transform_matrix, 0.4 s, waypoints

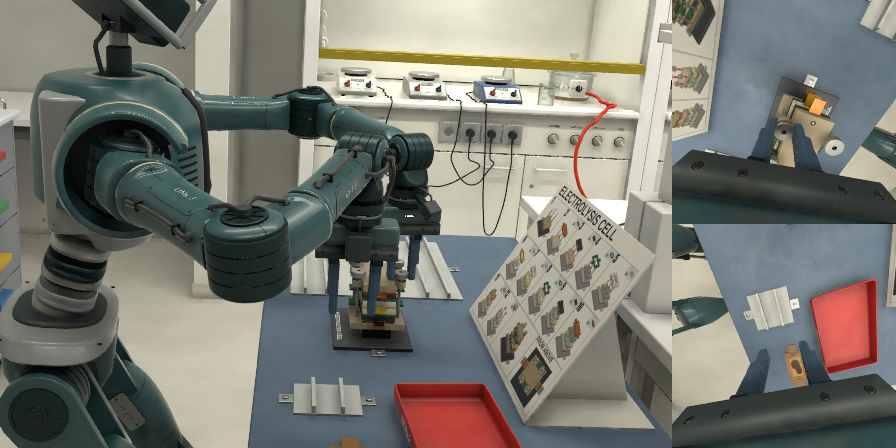R 356 -258 171, 0 0 -100, 99 -13 0, 42. L 490 -4 125, 0 0 -100, -100 1 0, 24. Base. Camera 128 -1343 619, 17 94 -29, 99 -16 5
right matrix: 0.134 0.991 -0.004 0.356 0.991 -0.134 0.002 -0.258 0.001 -0.004 -1.000 0.171; gripper: 0.042
left matrix: -0.008 -1.000 0.000 0.490 -1.000 0.008 0.000 -0.004 0.000 0.000 -1.000 0.125; gripper: 0.024
base: 0.000 0.000 0.000

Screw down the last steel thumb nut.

right matrix: 0.133 0.991 -0.007 0.356 0.991 -0.133 0.002 -0.258 0.001 -0.007 -1.000 0.170
left matrix: -0.811 -0.585 0.000 0.491 -0.585 0.811 0.000 -0.004 0.000 0.000 -1.000 0.125; gripper: 0.000
